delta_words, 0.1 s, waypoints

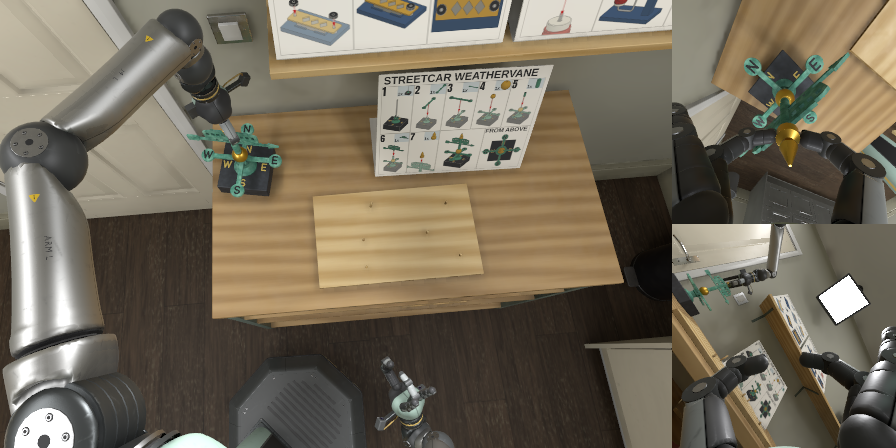R 131 1011 -44, -29 -62 73, 44 -76 -48, 32, tips 0 -26 129, 23 102 129, 0 24 131, -23 103 129. L -263 858 492, 2 100 -1, 55 -2 -84, 22, tips 0 25 129, 23 -102 129, 0 -15 131, -23 -102 129. Base. Camera 1960, -1 96 29, 100 1 0

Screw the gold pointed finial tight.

R right 0 open 1t500500500i500500500m500500500r500499501 L right 1 down 1 cw 17 close 16t500494499i500502501m500505498r500502501 B500501499
